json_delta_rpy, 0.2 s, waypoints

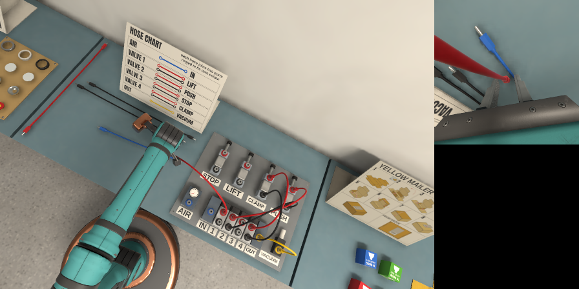R 511 222 30, -4 21 -98, -100 -5 3, 33. Base. Camera 369 -26 961, 33 9 -94, 68 -72 17

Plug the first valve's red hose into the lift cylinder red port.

{"arm": {"position": {"x": 0.0, "y": -0.2, "z": -0.2}, "grip": 0.00}, "base": {"forward": 0.0, "left": -0.1, "turn_left": 0.0}}
